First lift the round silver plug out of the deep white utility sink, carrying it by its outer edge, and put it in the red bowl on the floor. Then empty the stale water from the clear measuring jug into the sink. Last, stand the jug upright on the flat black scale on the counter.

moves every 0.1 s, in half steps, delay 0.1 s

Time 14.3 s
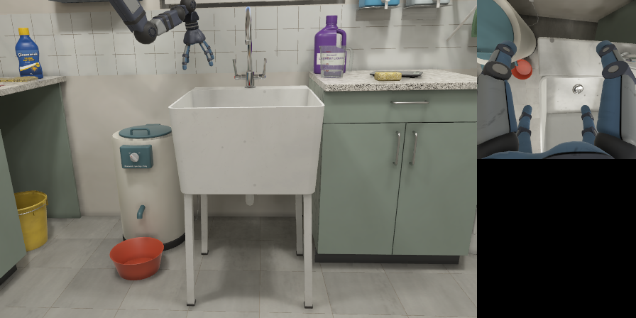C518 R453527720511598519571505430150t500414647i586500647m500586647r414500647e407494661

hold
B503499504
B510496513
B519492527
B529489540
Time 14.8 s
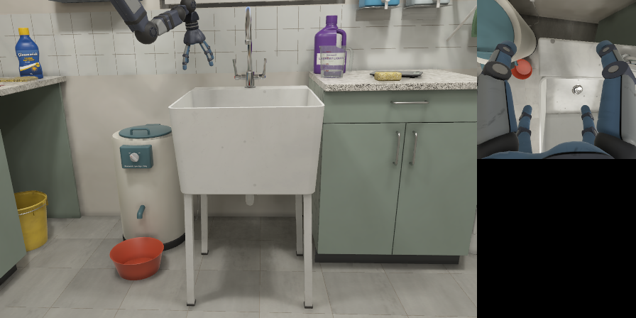C518 R453527720511598519573505432150t500414647i586500647m500586647r414500647e408494661

B538486551
B545484561
B550482568
B554481573
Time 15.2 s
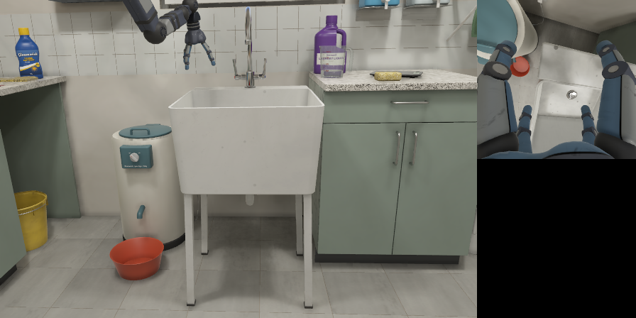C518 R453527725508598521583505444150t500414647i586500647m500586647r414500647e417494659

B556481575
B555481575
B553482572
B549483566
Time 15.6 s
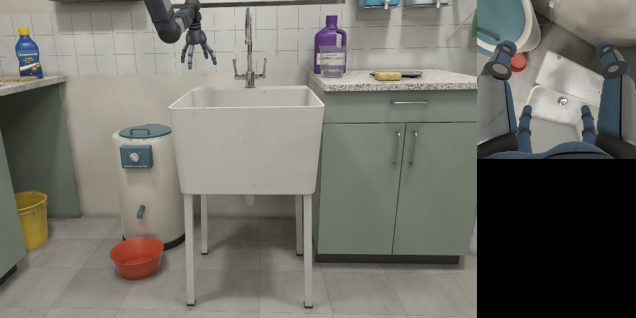C518 R452527730503598522593505464150t500414647i586500647m500586647r414500647e432494658

B543485558
B535487549
B527490538
B518493525
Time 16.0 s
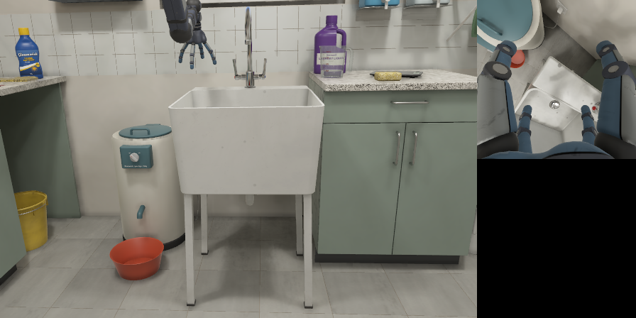C518 R450527735499598522598505480150t500414647i586500647m500586647r414500647e443494660

B508496511
hold
hold
hold
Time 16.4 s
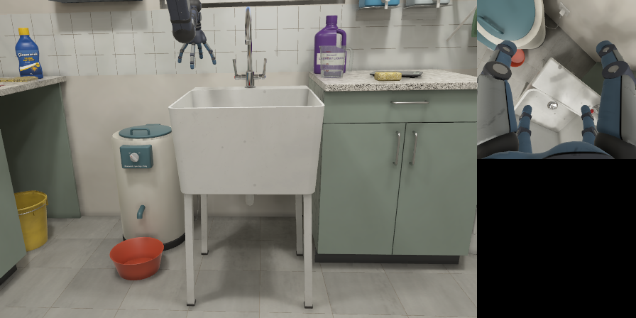C518 R450527735498598522598505484150t500414647i586500647m500586647r414500647e446494661

hold
R510508477506494495500t500501500i499500500m500499500r501500500
R520520452513486491500t500504500i496500500m500496500r504500500
R531534425519480486500t500508500i492500500m500492500r507500500
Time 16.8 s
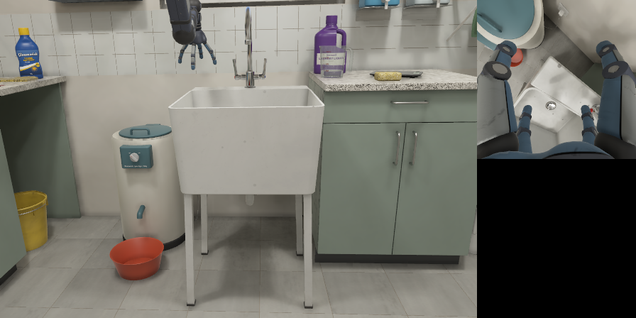C518 R451528732500597525599504487150t500415647i585500647m500585647r415500647e446496658

R538536414522476482500t500510500i490500500m500490500r510500500
R543540404522474480500t500510500i490500500m500490500r510500500
R545540405522472478500t500508500i490500500m500490500r511500500
R549540407517472472500t500506500i490500500m500490500r510500500
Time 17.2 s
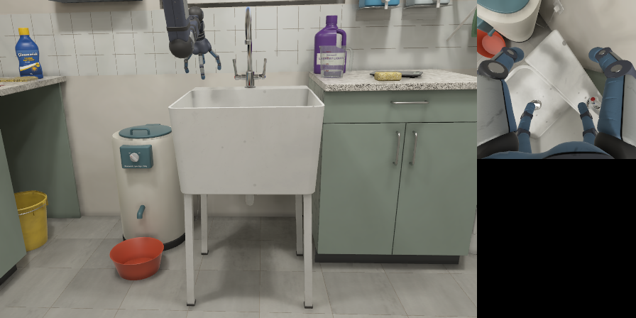C518 R460536714506591541599491505130t500427647i573500647m500573647r427500647e446507633

R552540411513472469500t500505500i489500500m500489500r511500500
R559540418507472467500t500506500i489500500m500489500r511500500
R567540421501472464500t500507500i489500500m500489500r511500500
R574542429491472465500t500508500i490500500m500490500r510500500
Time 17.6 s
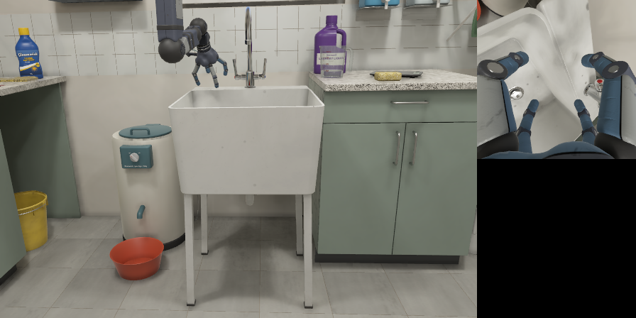C518 R471545695517585551591467524109t500435647i560500647m500560647r440500647e441510605

R574550435481472468500t500508500i496500500m500496500r504500500
R573558443473470472500t500508500i496500500m500496500r504500500
R569566445468468477500t500497500i498500500m500498500r502500500
R566572450464468485500t500503499i487500498m500487498r513500498
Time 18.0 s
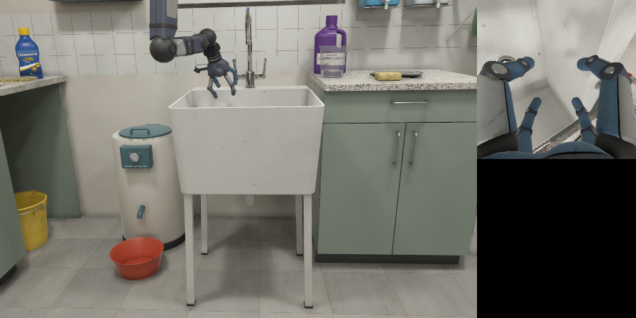C518 R487556682525587543574454550093t500444647i553500647m500553647r447500647e435509598

R562578450461466492500t500501500i499500500m500499500r501500500
R558580450461464496500t500504500m500502500r498500500
R554582453464464501500t500503500i501500500m500501500r499500500
R552584453465464507500t500503500i503500500m500503500r497500500
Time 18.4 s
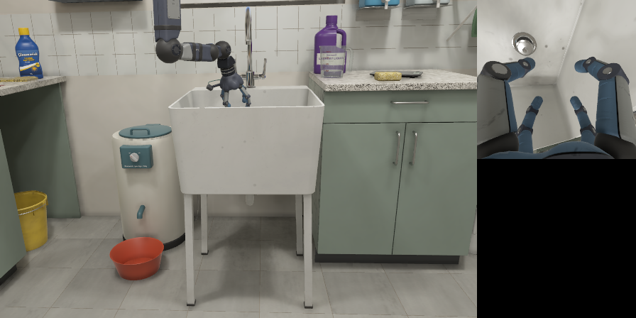C518 R499574671521595524554468578089t500445647i550500647m500550647r450500647e439510606

R548584453467462511500i502500500m500502500r498500500
R542584456471462515500
R538578458476464518500t500501500
R529558469483472516500
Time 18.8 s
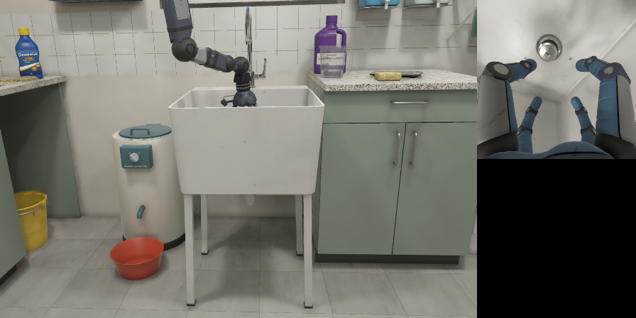C518 R509593660507600506531491595088t500448647i551500647m500551647r449500647e451510617

R518538478489482511500
R505520487
R502506498498498502500
hold
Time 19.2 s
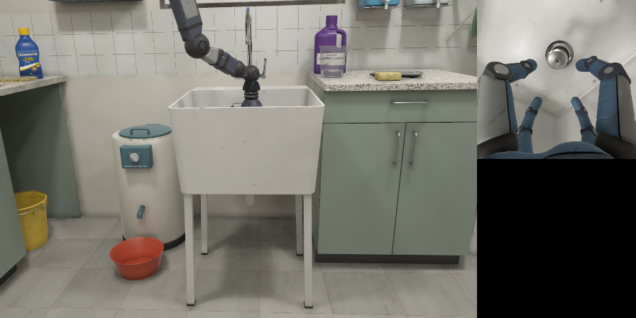C518 R512600656500600500521500598087t500448647i551500647m500552647r448500647e462507623

hold
hold
hold
R500508500e498510498
R500524500e498524498
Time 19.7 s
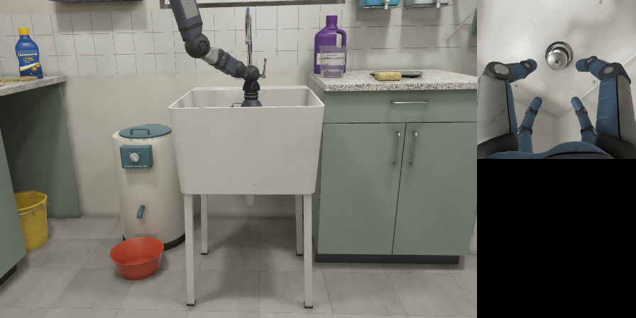C518 R512600656500600500520500598087t500448647i551500647m500552647r448500647e462507623

R500538498e498538500
R500548500e502542502
R500554500e504542504
R500550502e502542502
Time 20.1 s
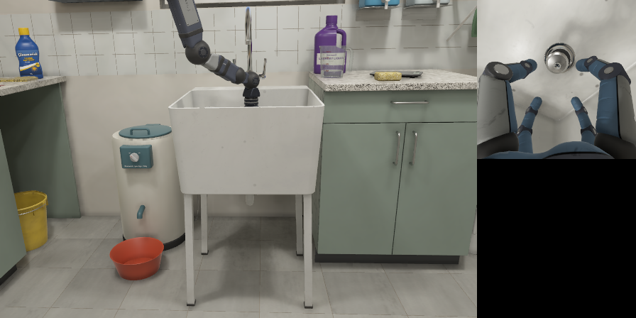C518 R512608656500600500520500598087t500448647i551500647m500552647r448500647e462514623

R500542500e498544500
R500540500e498544498
R500542500e498542500
R500536500e496544498
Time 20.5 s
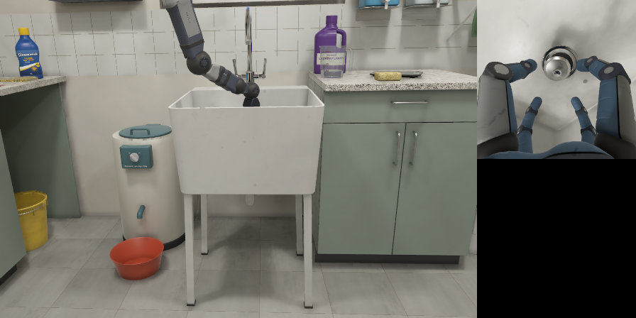C518 R512618656500600500520500598087t500448647i551500647m500552647r448500647e463524624

R500522500e491536495
hold
hold
R500500500
